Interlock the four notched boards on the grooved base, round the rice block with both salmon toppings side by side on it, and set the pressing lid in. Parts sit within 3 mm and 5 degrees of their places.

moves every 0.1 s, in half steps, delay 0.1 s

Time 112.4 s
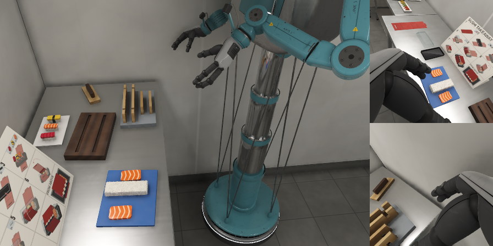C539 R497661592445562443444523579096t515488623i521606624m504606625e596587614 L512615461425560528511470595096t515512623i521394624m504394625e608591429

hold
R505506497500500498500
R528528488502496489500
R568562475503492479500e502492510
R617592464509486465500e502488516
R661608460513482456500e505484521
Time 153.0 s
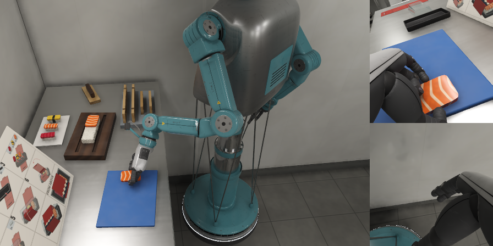C539 R597764582450586487546538580096t515488623i521606624m504606625e629650539 L450719440455589496490500600031t516485608i516422608m506457574e537658447

Lt499496499i500503499m500500497
Lt500496499m500500497
L500506500m500500497
L500500500t500495499i501504499m500500497
L500480500m500500497
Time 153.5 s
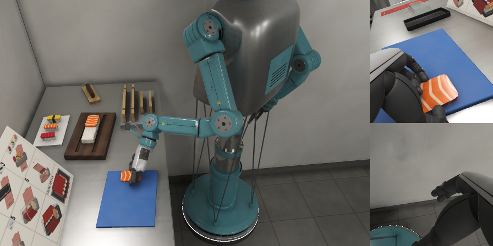C539 R597764582450586487546538580096t515488623i521606624m504606625e629650539 L450720440455589495490500600028t517483607i516424608m506457570e537658447

L498454500m500500497
L491424506e494488483
L478406513i500504499m500499498e480488476
L453402519500514500500e460484468
L427406522500532500500e446478459
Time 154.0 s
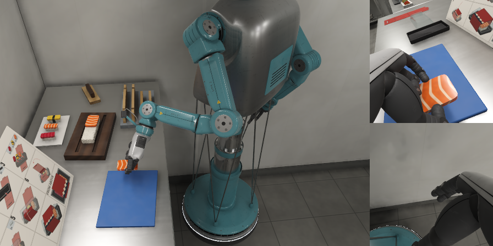C539 R597764582450586487546538580096t515488623i521606624m504606625e629650539 L447703442455589496491500600026t516482607i516424608m506456566e536656444

L409410524500548500500e435466449
L403410524500556500500e431456448
L399414527500560500500e429448450
L402420528500562500500e431446458
L409438535500562500500
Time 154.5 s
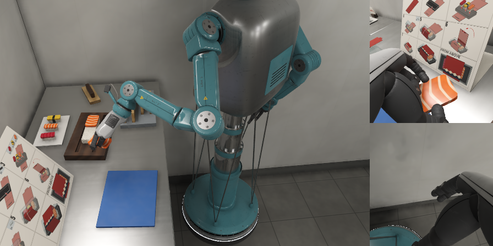C539 R597764582450586487546538580096t515488623i521606624m504606625e629650539 L424680448458589516536500593026t516481607i516424608m506456565e519647432

L419456541500562502500e450476487
L431482550500562502500e456488495
L444504560500562502500e458484495
L459534573500562502500e460480495
L473558582500562500500
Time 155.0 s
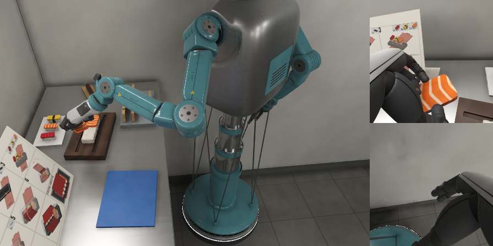C539 R597764582450586487546538580096t515488623i521606624m504606625e629651539 L405674462473589536580500560026t516481607i516424608m506456565e505639427

L485580589502562500500
L492592594502562500500
L497594589502556500500
L499588576500546500500
L500574547500530500500
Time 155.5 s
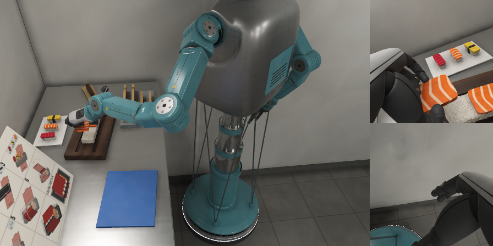C539 R597764582451586487546538580096t515488623i521606624m504606625e629650539 L402694485495589545599500511026t516481607i516424608m506456565e491634428

L500558520500514500500
L503534505
L502514502
L502504500
hold
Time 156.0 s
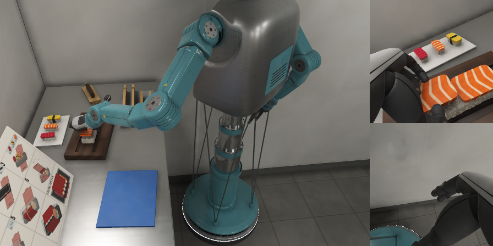C539 R597764582451586487546538580096t515488623i521606624m504606625e629650539 L402704490499589545600500502026t516481607i516424608m506456565e484635431

hold
L502508502500502500500
L503514503e495498503
L500516502
L500516500
L500516500
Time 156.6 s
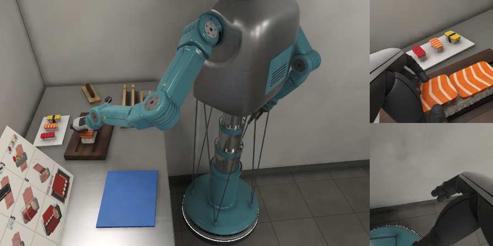C539 R597764582450586487546538580096t515488623i521606624m504606625e629650539 L403706490500589545600500501026t516481607i516424608m506456565e483635432

L500512500
L502508500
hold
hold
hold
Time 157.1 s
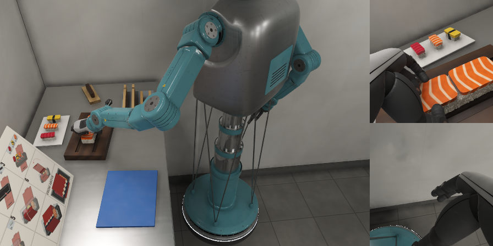C539 R597764582450586487546538580096t515488623i521606624m504606625e629650539 L403709490500589545600500501027t516482607i516424608m506456565e483636433

Lt500498500i500502500
Lt499500500i500501500
Lt499501500i500499500
Lt499502501i500498500
Lt500503501i500498500
Lt500503502i499497502
Lt500503502i499497503
Lm500500503
L498492500i500500501m500501505
L498476500m500500506
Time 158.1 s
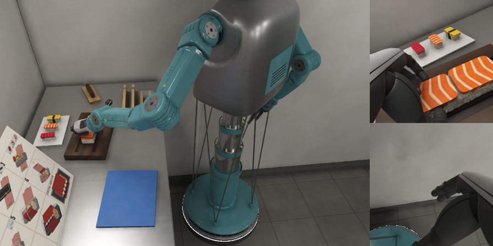C539 R597764582450586487546538580096t515488623i521606624m504606625e629650539 L403709490500589545600500501034t516486609i515419611m506456567e483636433

L500458500m500500505
L502444500m500500504
L500442500
L500450500
L500468500
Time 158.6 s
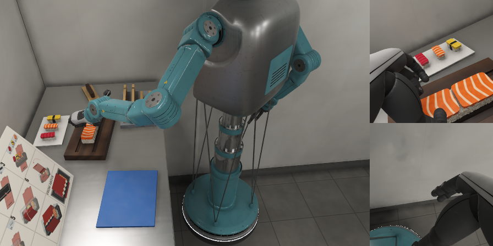C539 R597764582450586487546538580096t515488623i521606624m504606625e629650539 L403697490499589545600500501033t516486609i515420611m506456574e484631430

L500486500
hold
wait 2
Lt500502503i500497504m500500504
Lt502508511i501489512m499497521
Lt499517514i503480513m498475542
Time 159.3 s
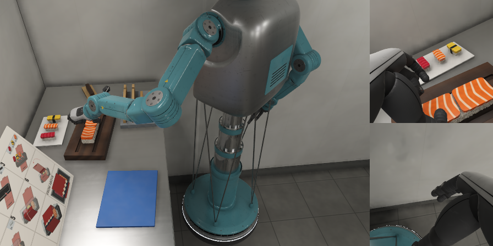C539 R597764582450586487546538580096t515488623i521606624m504606625e629650539 L403694490500589545600500501036t516488611i515417614m506457577e485630429

Lt499521509i504483508m498452543
Lt501516503i505488501m499443527
Lt501508500m500466510
Lt500503500m500481501
Lt498502499i501499500
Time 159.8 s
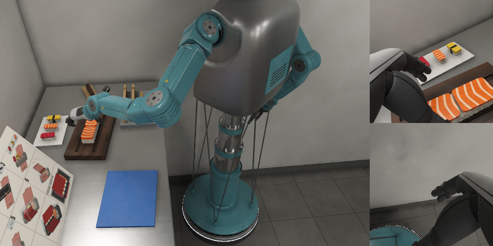C539 R597764582450586487546538580096t515488623i521606624m504606625e629650539 L403694490500589545600500501096t517511623i521395624m504400626e485630429

Lt499501500m500495499
hold
L507498511t500490502i500511502m500505500
L518496527498498500500t500484502i500516502m500511500
L536494549496498501500t500485501i500514501m500512500
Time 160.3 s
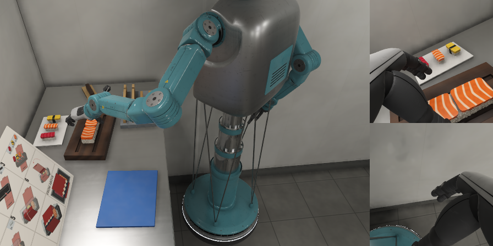C539 R597764582451586487546538580096t515488623i521606624m504606625e629650539 L404694491500589545600500501093t515507624i521401625m504397625e485630429

L551492571496496499500t500490500i500510500m500512500
L563490588496494499500t500491500i500510500m500512500e512552524
L569486599494494499500t500489500i500510500m500512500
L575486604494494499500t500489500i500510500m500512500
L575486606494494499500t500491500i500511500m500512500
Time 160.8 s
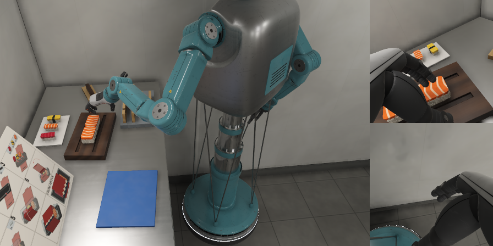C539 R597764582451586487546538580096t515488623i521606624m504606625e629650539 L418691512498591540600500505054t515488625i521420626m504417625e488642434

L575488606494496499500t500491500i500513500m500512500
L575488606494496499500t500490500i500507500m500512500
L569490599494496499500t500490500i500507500m500506500
L560492587496496499500t500495499i500504499m500506499
L547500565496496499500i500504499m500502499
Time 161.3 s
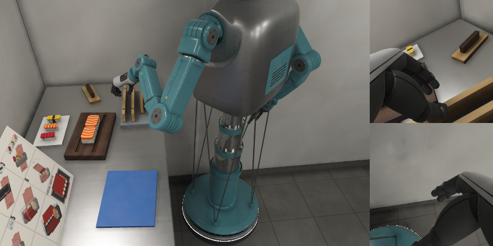C539 R597764582451586487546538580096t515488623i521606624m504606625e629650539 L436688539496593535599500510025t515473625i521434626m504433626e485661454

L530514542t500495498i500505498m500503499
L515518521t500499500i500501500m500499500e502508518
Lt500496499i500502500m500501500
Lt500496499i500502500
Lm500502500
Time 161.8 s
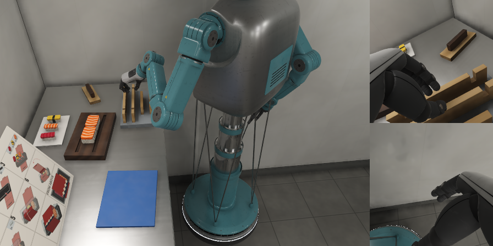C539 R597764582451586487546538580096t515488623i521606624m504606625e629650539 L442690547496594534599500512018t515469623i521438625m504435625e486667465

Lt500497500
L500504500t500503502i500496501m500500501
L500514500i500496501
L502528500
L502538500
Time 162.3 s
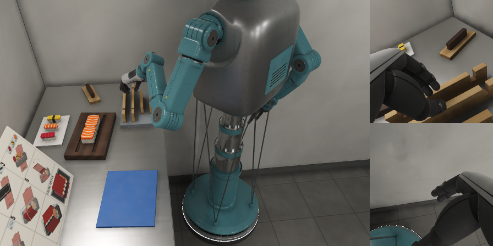C539 R597764582450586487546538580096t515488623i521606624m504606625e629650539 L442692547496594534599500512018t515470625i521436625m504436626e486667465

L500542500
L500540500
L500534500
L500522500
L500514500t500495500i500503500m500504500
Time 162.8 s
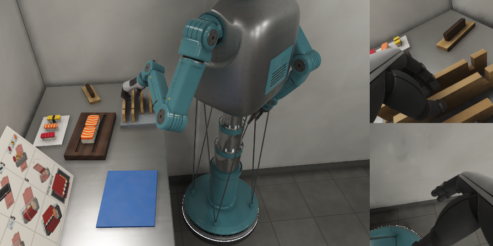C539 R597764582450586487546538580096t515488623i521606624m504606625e629650539 L442702547496594534599500512019t515470625i521436625m504436626e490668464

Lt500493500i500505500m500506500
Lt500493500i500506500m500506500
Lt500494500i500506500m500506500
Lt500499499m500501499
L500502500t500494498i500503499m500502499
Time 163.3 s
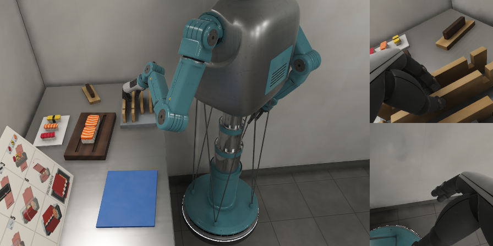C539 R597764582450586487546538580096t515488623i521606624m504606625e629650539 L442703547496594534599500512009t515465626i521441626m504441627e490668464

L500502500t501489496i500504498m500503498
Lt501486495i499506497m500504498
L500496500t501487496m500505498
L500478500t501489497
L498456500
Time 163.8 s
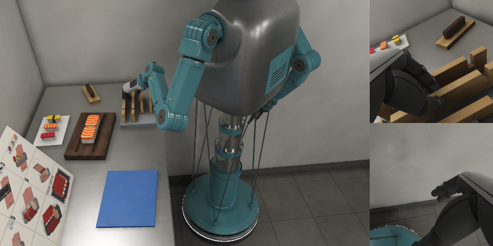C539 R597764582450586487546538580096t515488623i521606624m504606625e629650539 L442702547496594534599500512007t515464624i521441625m504441626e490668464

L495430503e470494513
L489412507e460492521
L480414504e457490526
L470426496e459486517
L453440472500504498500
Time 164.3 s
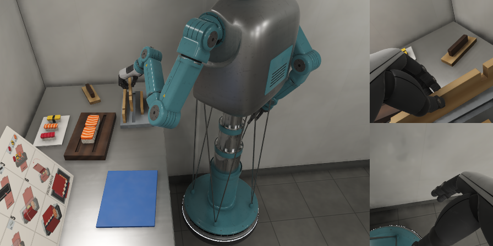C539 R597764582450586487546538580096t515488623i521606624m504606625e629650539 L439684548496594534599500512007t516464625i521441625m504442626e483666467

L440448444500508498500
L431456419500510500500
L430464405498510500500
L436478396496508499500
L443494390495506497500
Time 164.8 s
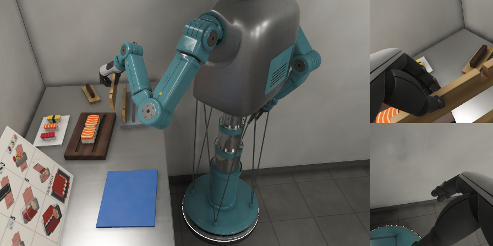C539 R597764582450586487546538580096t515488623i521606624m504606625e629650539 L423672529499594533600499504007t516464625i521441625m504442626e477656455

L452514386493504497500
L461528388491502498500t500488496
L470538404491500498500
L478544427493500497500
L488558457495500497500
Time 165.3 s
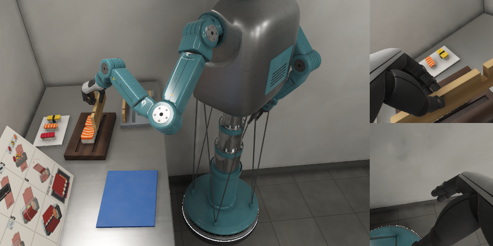C539 R597764582450586487546538580096t515488623i521606624m504606625e629650539 L413678502503596528600496502007t515464625i521441625m504442626e486648439

L496568480
L499566494
L500552500
L500528502
hold
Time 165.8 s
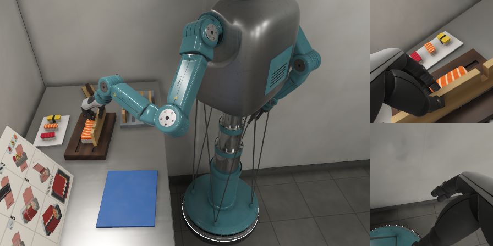C539 R597764582451586487546538580096t515488623i521606624m504606625e629650539 L412693498504596526600495501007t515464625i521441625m504442626e492651440

hold
L502500500
hold
L500500500498502500500
L500500500498508502500e494488493
L498506500498508502500
L496516499
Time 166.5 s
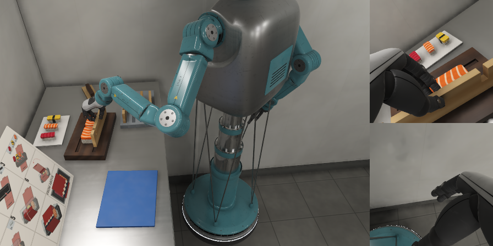C539 R597764582451586487546538580096t515488623i521606624m504606625e629650539 L412693498504597525600496499007t515464625i521441625m504442626e492651439

L494518499
L494512501
L496508501500498498500
L496504501500496498500
L496502499
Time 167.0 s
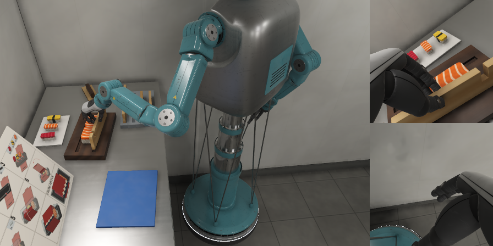C539 R597764582450586487546538580096t515488623i521606624m504606625e629650539 L411697498504597525600496498007t515464625i521441625m504442626e491651440

L496502501500496500500
L498504500
L500502500501496504500t499489497
L500502500501498506500
L503502503501502506500
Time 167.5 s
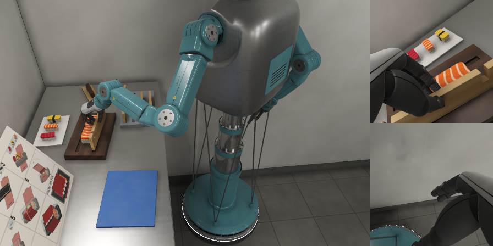C539 R597764582451586487546538580096t515488623i521606624m504606625e629650539 L411698498503597525600496501007t515464625i521441625m504441626e491652441

L504504507501506504500
L503506505503506505500
L502506502505504503500
L502508498509504502500
L501510494508502500500
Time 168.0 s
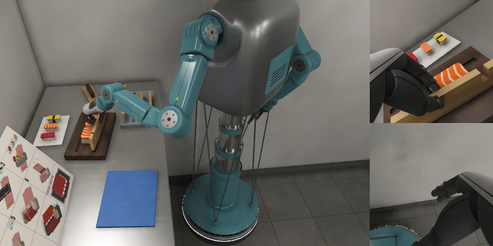C539 R597764582450586487546538580096t515488623i521606624m504606625e629650539 L411699499500596527600501498007t514464625i521441625m504441626e494653441

L500512492508500500500
L499508494506500501500
L499504496
hold
hold
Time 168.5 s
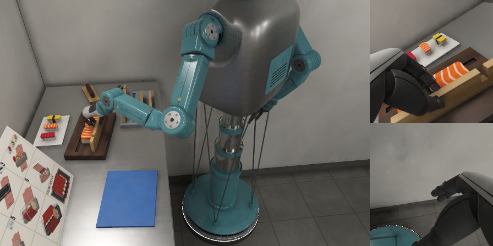C539 R597764582450586487546538580096t515488623i521606624m504606625e629650539 L411701498500594533600502497007t515464625i520441625m504442626e496653440

Lt500494498i500503499m500502499
Lt499500500i499500500m500500501
Lt500501500i500499500m500499500
L500502500t500502500i500498500m500498500
Lt500502500i500498500m500498499
Lt500502500i500497500m500497500
Lt500505500i500495500m500495500
Li501498500m500497500
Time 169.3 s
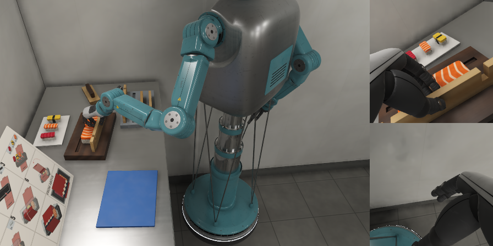C539 R597764582450586487546538580096t515488623i521606624m504606625e629650539 L411701498500595533600501497014t515467625i520438625m503439626e496653440

Lt500503499
hold
hold
hold
L500486500
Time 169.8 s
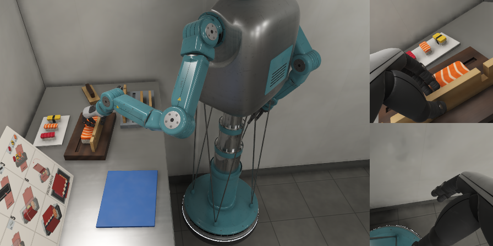C539 R597764582450586487546538580096t515488623i521606624m504606625e629650539 L411701498500594533600501497020t515471624i521436625m503436626e496653440

L500464500t500499500m501500499
L503448503
L504442509502500500500
L513450530504498499500
L528468559506494499500
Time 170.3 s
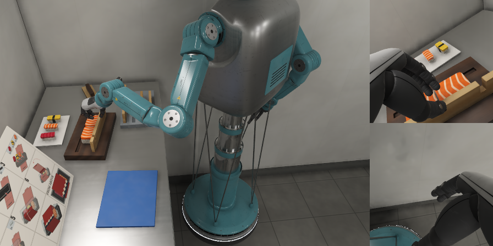C539 R597764582450586487546538580096t515488623i521606624m504606625e629650539 L412690499499594534600501497019t515470624i521436625m504436625e495651438

L542484589508492498500
L552494611508490498500
L556500623510488498500e495556571
L557500625510488500500
L552500615510490500500
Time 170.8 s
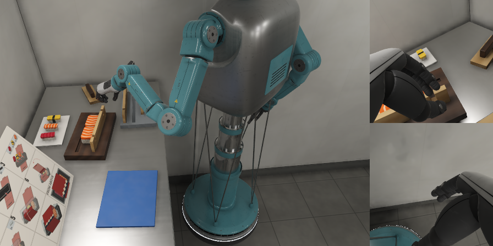C539 R597764582451586487546538580096t515488623i521606624m504606625e629650539 L423687525497592540600500506019t515470624i521436625m504436625e493661450

L547502600508492500500
L535512572506496499500
L520524543504498499500
L508526517
L503514505
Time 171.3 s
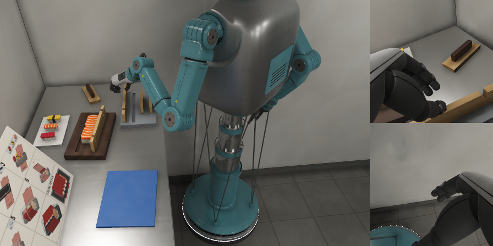C539 R597764582451586487546538580096t515488623i521606624m504606625e629650539 L432690545495589545599500512019t515470624i521436625m504436625e496671467

hold
hold
hold
L500514498
L498528498
L500538500502500500500
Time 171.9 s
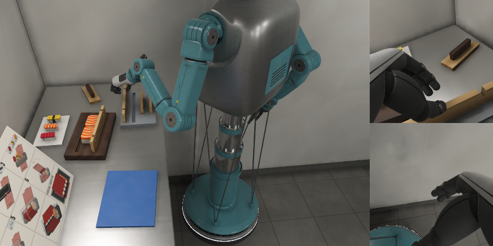C539 R597764582450586487546538580096t515488623i521606624m504606625e629650539 L432692545495589545599500511019t515470624i521436625m504436625e497671468

L500540500
L500538500e511502495
L500534500e507502496
L500524500e506500499
L500514500t500498500i500503500m500502500e504500501
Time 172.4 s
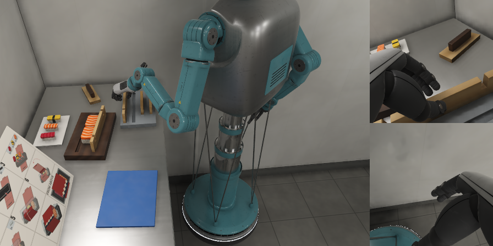C539 R597764582450586487546538580096t515488623i521606624m504606625e629650539 L432702545495589546599499511019t515470624i521436625m504436625e500672467

Lt500495500i500505500m500504500e502500500
L500502500i500505500
Lt500496500i500506500m500504500
Lt500496500i500506500m500504500
Lt500501500i500500499m500504500
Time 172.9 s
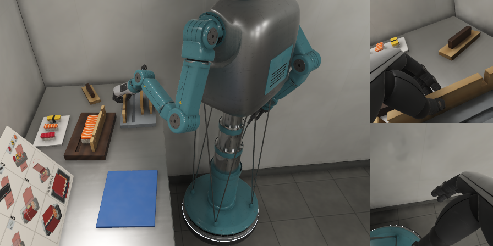C539 R597764582450586487546538580096t515488623i521606624m504606625e629650539 L432703545495589546599499511011t515466624i521441626m504440625e501672467

Lm500505500
Lt501495499i500505499m500500499
Lt501489497i499508499m500500499
Lt501486496i499509498m500501499
L500496500i499509497
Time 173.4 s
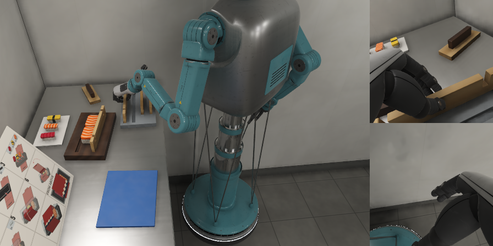C539 R597764582450586487546538580096t515488623i521606624m504606625e629650539 L432703545495589546599499511009t515466625i521443626m504442625e501672467

L500476500t501489497m500503499
L500450500
L500422500m500502499
L500404498e462494506
L495410495e458490505
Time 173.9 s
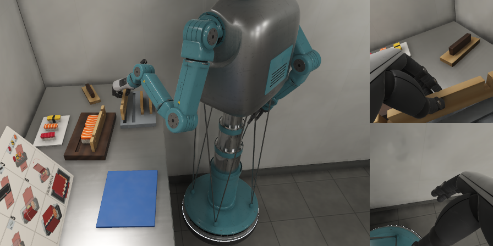C539 R597764582450586487546538580096t515488623i521606624m504606625e629650539 L432694545495589546599500512008t515466625i521444626m504442625e498671467

L486428485e461488499
L467452460500502500500e470480476
L449472436500504500500e477472452
L429490413498506500500e483462434
L418496399498506500500e486456429
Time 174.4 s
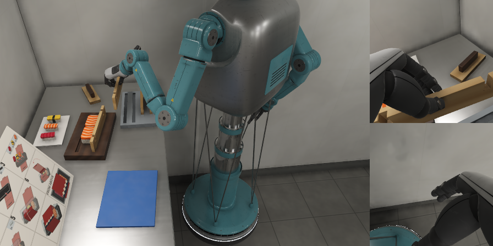C539 R597764582450586487546538580096t515488623i521606624m504606625e629650539 L426678538496589546599500510008t514465624i521444626m504442625e490667463

L412496392497506503500e485454434
L411494395495506503500
L412494399493506504500
L415498404491506506500
L431510421491506506500
